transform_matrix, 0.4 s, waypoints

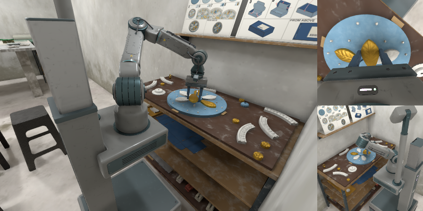R 452 -27 83, 0 0 -100, -63 78 0, 54. Base. Camera -199 -502 458, 55 68 -49, 78 -62 2
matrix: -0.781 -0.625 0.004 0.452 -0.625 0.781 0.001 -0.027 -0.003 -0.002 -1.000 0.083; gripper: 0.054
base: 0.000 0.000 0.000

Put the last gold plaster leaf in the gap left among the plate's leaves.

matrix: -0.846 -0.532 -0.001 0.445 -0.532 0.846 0.000 -0.044 0.000 0.000 -1.000 0.071; gripper: 0.044
